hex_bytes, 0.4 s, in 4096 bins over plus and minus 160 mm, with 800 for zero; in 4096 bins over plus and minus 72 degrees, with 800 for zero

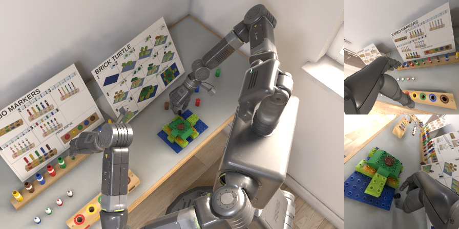R 88 1424 920, 0 100 0, -81 0 -59, 14, tips 15 26 124, 15 67 125, 6 43 74, -10 40 66, -21 39 60. L -212 1119 556, 0 100 0, 95 0 -32, 96, tips 15 12 123, 21 -106 124, 4 -106 125, -13 -107 122, -28 -104 102. Base. Camera 1455, 3 85 53, 100 -4 0

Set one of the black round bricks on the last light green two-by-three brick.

7FF803870800800800DFA8038098018057FF8007F97FE8008087F98027FC7FF7FD800800800800800800000800800800800800800800800800800800800800800800800800800
